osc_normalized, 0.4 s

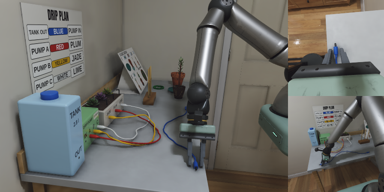R 419 244 15, -1 44 -90, 100 2 0, 26. Base. Camera 498 887 435, 14 -94 -30, -99 -15 2

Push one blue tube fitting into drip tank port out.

[0.000, 0.000, -0.001, -0.012, -0.004, 0.000, 0.99, 0.000, 0.000, 0.000]
